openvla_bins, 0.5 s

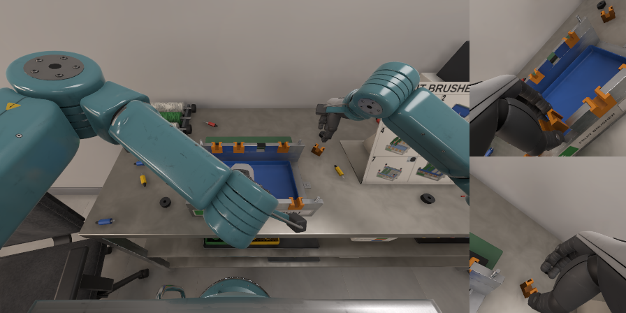R 260 -72 523, 0 62 78, 21 -77 61, 36, tips 15 21 125, 21 72 125, 4 72 125. L 13 96 433, -5 61 79, -1 79 -61, 16, tips 15 -30 124, 21 -61 125, 4 -62 125. Base. Head 0 52. Camera 1358, 0 -62 -78

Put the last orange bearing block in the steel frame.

136 132 147 128 145 150 95 128 128 128 128 128 128 128 128 128 128 128 128 128 128 128 3 128 128 128 128 128 128 128 128 128 128 128 128 128 128
